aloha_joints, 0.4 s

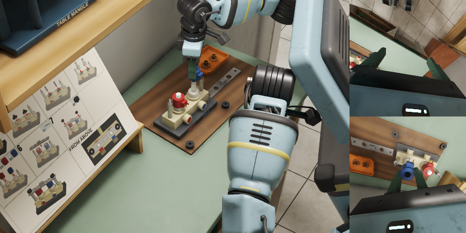R joints 138 40 -90 85 -78 102 -140, 566 -248 166, -1 0 -100, -10 100 0, 33. L joints 150 38 -68 116 131 -112 91, 331 155 300, 0 0 -100, 0 100 0, 110. Torso joints 347. Base. Camera 320 846 1110, 19 -68 -71, -97 -26 -1
[2.623, 0.655, -1.182, 2.018, 2.288, -1.960, 1.593, 1.00, 2.402, 0.696, -1.566, 1.477, -1.363, 1.783, -2.435, 0.30, 0.347, 0.000, 0.000, 0.000]

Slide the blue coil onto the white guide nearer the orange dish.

[2.623, 0.655, -1.182, 2.018, 2.288, -1.959, 1.593, 1.00, 2.390, 0.702, -1.569, 1.490, -1.376, 1.768, -2.431, 0.27, 0.347, 0.000, 0.000, 0.000]
